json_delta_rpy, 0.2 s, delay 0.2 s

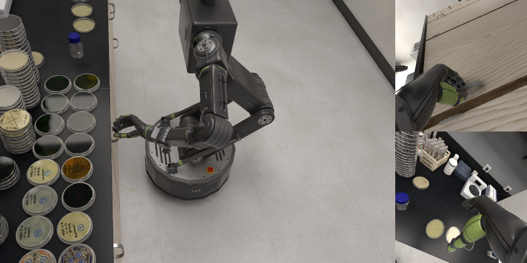R 488 -171 1169, 0 0 -100, 100 0 0, 96, tips 15 -12 123, 21 106 124, 4 106 125, -13 107 122, -28 104 102. L 387 278 743, 95 1 -33, -1 100 1, 8, tips 15 -35 125, 21 -60 125, 4 -56 125, -12 -57 122, -28 -59 109. Camera 337 1193 1886, -18 -61 -77, -98 16 11

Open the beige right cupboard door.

{"right": {"position": {"x": 0.5, "y": -0.2, "z": -0.2}}, "left": {"position": {"x": -13.1, "y": -0.6, "z": 0.0}, "grip": 0.00, "thumb": {"thumb_x": -0.1, "thumb_y": 1.0, "thumb_z": -0.5}, "index": {"index_x": 0.0, "index_y": -0.3, "index_z": 0.2}, "ring": {"ring_x": 0.0, "ring_y": 1.4, "ring_z": 0.1}, "little": {"little_x": 0.5, "little_y": -1.5, "little_z": 0.3}}}
